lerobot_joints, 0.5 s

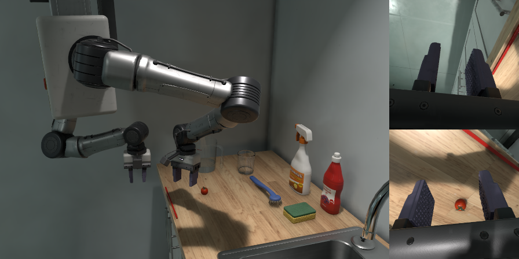R joints 77 22 -127 116 -117 63 68, 310 -90 119, -8 -6 -99, -60 80 0, 58. L joints -26 -6 -44 124 -21 -110 -67, 154 -3 118, -5 1 -100, 99 -16 -5, 34. Torso joints 618. Base. Camera -22 -1064 663, 34 88 -32, 93 -36 -2
{"right_j1.pos": 76.5, "right_j2.pos": 21.7, "right_j3.pos": -126.7, "right_j4.pos": 116.3, "right_j5.pos": -117.3, "right_j6.pos": 63.1, "right_j7.pos": 68.3, "right_grip.pos": 62, "left_j1.pos": -25.9, "left_j2.pos": -5.6, "left_j3.pos": -43.6, "left_j4.pos": 124.3, "left_j5.pos": -21.5, "left_j6.pos": -109.7, "left_j7.pos": -66.7, "left_grip.pos": 36, "t1.pos": 617.8, "forward.pos": 0.0, "left.pos": 0.0, "turn_left.pos": 0.0}

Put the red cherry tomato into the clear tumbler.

{"right_j1.pos": 76.4, "right_j2.pos": 21.5, "right_j3.pos": -126.7, "right_j4.pos": 116.4, "right_j5.pos": -117.4, "right_j6.pos": 63.2, "right_j7.pos": 68.6, "right_grip.pos": 62, "left_j1.pos": -26.1, "left_j2.pos": -5.4, "left_j3.pos": -43.7, "left_j4.pos": 124.5, "left_j5.pos": -21.5, "left_j6.pos": -109.7, "left_j7.pos": -66.7, "left_grip.pos": 36, "t1.pos": 617.8, "forward.pos": 108.1, "left.pos": -13.3, "turn_left.pos": 3.2}
